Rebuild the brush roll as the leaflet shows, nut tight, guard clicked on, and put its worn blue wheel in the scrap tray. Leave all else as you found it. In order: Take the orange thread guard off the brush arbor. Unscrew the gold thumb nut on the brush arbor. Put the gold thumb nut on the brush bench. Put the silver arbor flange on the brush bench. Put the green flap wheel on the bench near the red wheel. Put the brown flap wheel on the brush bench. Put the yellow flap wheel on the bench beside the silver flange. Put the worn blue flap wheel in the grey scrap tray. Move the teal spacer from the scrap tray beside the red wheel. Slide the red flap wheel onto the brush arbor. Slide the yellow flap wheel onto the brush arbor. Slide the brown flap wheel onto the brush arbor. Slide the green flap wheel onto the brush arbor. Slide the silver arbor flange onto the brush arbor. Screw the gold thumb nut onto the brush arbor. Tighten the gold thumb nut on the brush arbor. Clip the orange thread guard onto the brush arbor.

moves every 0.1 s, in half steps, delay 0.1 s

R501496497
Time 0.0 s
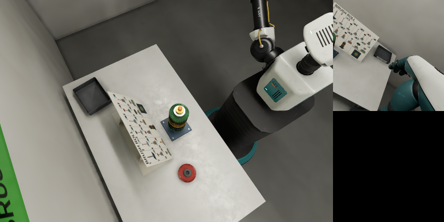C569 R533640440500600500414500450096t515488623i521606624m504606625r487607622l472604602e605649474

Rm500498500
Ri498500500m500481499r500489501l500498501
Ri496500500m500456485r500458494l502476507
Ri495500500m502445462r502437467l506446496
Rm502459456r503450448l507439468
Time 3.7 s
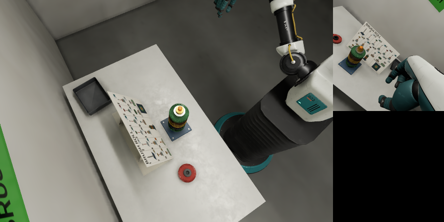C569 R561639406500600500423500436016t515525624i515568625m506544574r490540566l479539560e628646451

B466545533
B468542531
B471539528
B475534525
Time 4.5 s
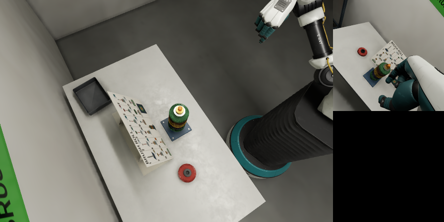C569 R593639378500600500435500424016t515525624i515568625m506544574r490540566l479539560e651647433

hold
hold
hold
hold
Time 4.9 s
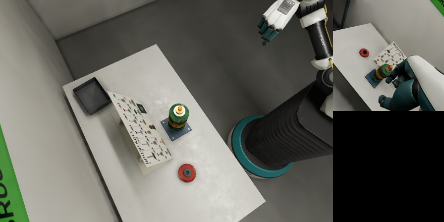C569 R594640377500600500436500423016t515525624i515568625m506544574r490540566l479539560e652647432

hold
R502496496
R493500497
R481506496498498501500
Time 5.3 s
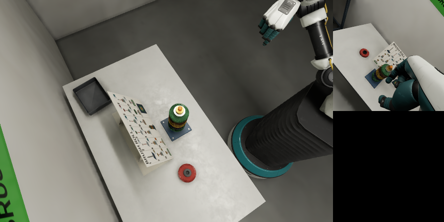C569 R595639376500600500436500423016t515525624i515568625m506544574r490540566l479539560e653647432

R468510495
R457516492499496503500
R449522490498494504500
R437530488498494504500
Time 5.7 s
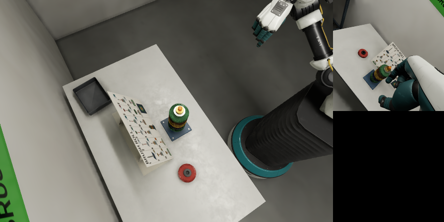C569 R589642376499600499437499422016t515525624i515568625m506544574r490540566l479539560e648650431

R427538487498494504500
R421548482498494504500
R419556474498494504500
R418564470499494503500
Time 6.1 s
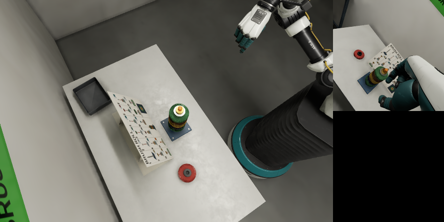C569 R575650374497600497440496420016t515525624i515568625m506544574r490540566l479539560e636659427

R418572465
R422580460500496500500e434578443
R427586454500494500500e437584436
R435588451502494499500
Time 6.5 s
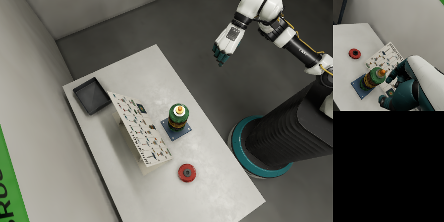C569 R558665368497600496443495418016t515525624i515568625m506544574r490540566l479539560e623672418

R444590450504494500500
R454584451504494500500
R464580452506496498500
R473572455505496497500
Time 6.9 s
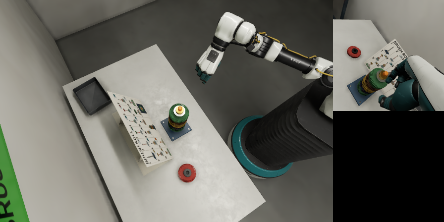C569 R546683359498600497447497415016t515525624i515568625m506544574r490540566l479539560e614686406

R481562460503496498500
R487550468503496498500
R494538476
R498522482503498501500
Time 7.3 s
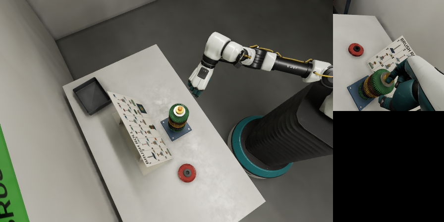C569 R541697351501600500449500414016t515525624i515568625m506544574r490540566l479539560e611696396

hold
R503498498
hold
hold
hold
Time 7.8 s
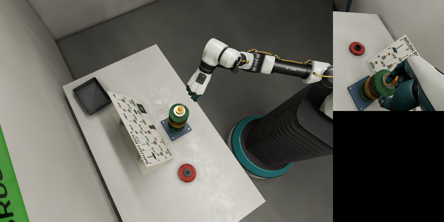C569 R540700349501600501450501413016t515525624i515568625m506544574r490540566l479539560e610698394

hold
R506496501
R507496503
hold
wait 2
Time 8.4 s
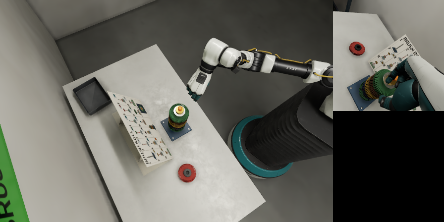C569 R540700349501600501450501413016t515525624i515568625m506544574r490540566l479539560e610697395

R488496493498502501500
R472496487
R461498477498504501500
R457502473500506500500
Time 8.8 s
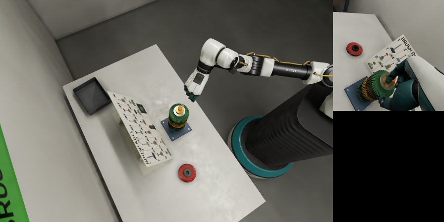C569 R536700348501600500449500414016t515525624i515568625m506544574r490540566l479539560e609699389

R453508471500506500500
R452512469501506502500
R455516472
R465518475502498503500
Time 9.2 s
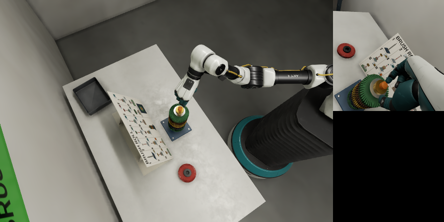C569 R526703342501600499446500416016t515525624i515568625m506544574r490540566l479539560e605696370

R477526484501494502500
R489534490501492502500
R498538497501494502500
R503534501
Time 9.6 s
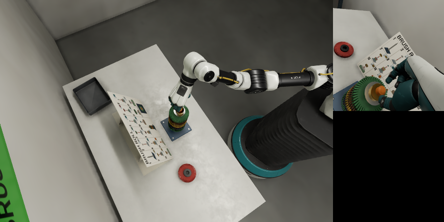C569 R521709339501600500449501414016t515525624i515568625m506544574r490540566l479539560e604691362

R504520502
R506506501
hold
hold
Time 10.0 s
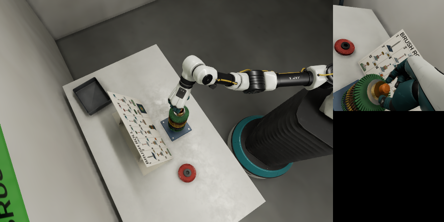C569 R521714339500600500450501414016t515525624i515568625m506544574r490540566l479539560e604694363

hold
Rt500506500i500496500
hold
Ri500495500
Rt500504500i500495500
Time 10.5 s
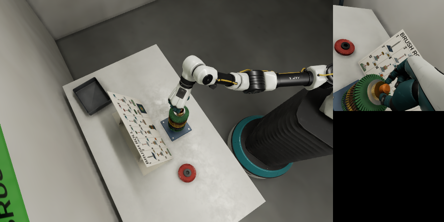C569 R521714339500600500450501414009t515530624i515565625m506544574r490540566l479539560e604694363

Rt500499500i500495500
Rt500501500i500499500
Rt501514496i502487496m500500499r500500498l500500499
Rt503527490i504476490m500500497r500500497l501500497
Rt504535484i506468484
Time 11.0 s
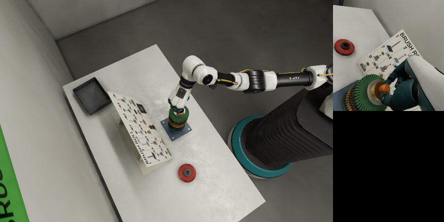C569 R521714339500600500450501414006t515532624i515561625m506544574r490540565l478539559e604694363

Rm500500497r500500497l501501497
Ri507468484m500500497r500500497
Rm500500497l500500498
R504492500m500500497r500500497l500500498
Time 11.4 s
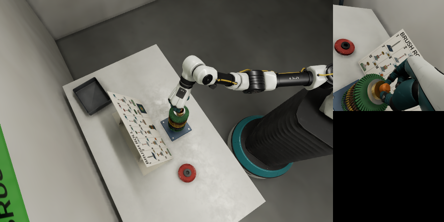C569 R521714339500600500450501414004t515533624i515561625m506544570r490540562l479540556e604694364

R504486500
R504482500m500500497r500501497l500501498
R504478500
R507484500m500500497r500501498l500501498
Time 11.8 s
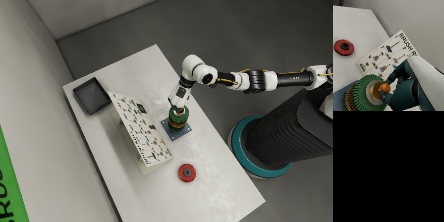C569 R520712339500600500450500414004t515533624i516560625m506544566r490541558l478540553e604693363

R506486501
R506488501m500501498r500501498l500501498
hold
hold
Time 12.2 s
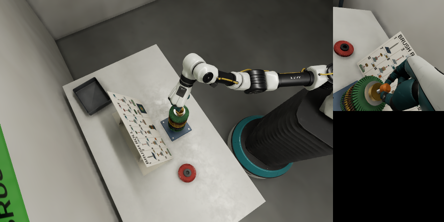C569 R520710339500600500450500414004t514534624i515561625m506545564r490542556l478542551e604691362

Rm500500499r499502500
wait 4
R508498502
hold
hold
